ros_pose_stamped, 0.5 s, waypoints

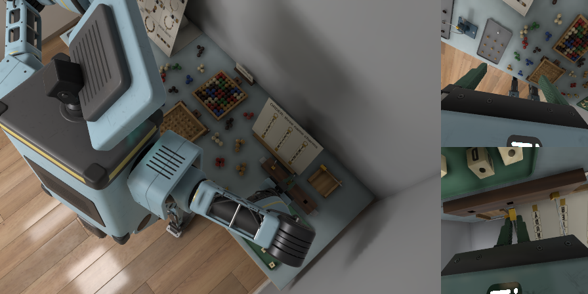R 292 -527 63, 78 -24 -58, 28 96 -1, 11. L 382 193 292, 0 0 -100, 0 -100 0, 110. Base. Camera -74 -503 1310, 26 20 -94, 53 -85 -3
right_pose: {position: {x: 0.2915, y: -0.5266, z: 0.0635}, orientation: {x: 0.125, y: 0.880, z: -0.069, w: 0.453}}
right_gripper: {position: 0.0108}
left_pose: {position: {x: 0.3815, y: 0.1929, z: 0.2920}, orientation: {x: 1.000, y: 0.001, z: 0.000, w: 0.000}}
left_gripper: {position: 0.1100}
base: {forward: 0.0000, left: 0.0000, turn_left: 0.000}

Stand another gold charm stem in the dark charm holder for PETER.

right_pose: {position: {x: 0.2902, y: -0.5278, z: 0.0465}, orientation: {x: 0.126, y: 0.880, z: -0.070, w: 0.453}}
right_gripper: {position: 0.0000}
left_pose: {position: {x: 0.3814, y: 0.1928, z: 0.2920}, orientation: {x: 1.000, y: 0.001, z: 0.000, w: 0.000}}
base: {forward: 0.0001, left: 0.0000, turn_left: 0.000}
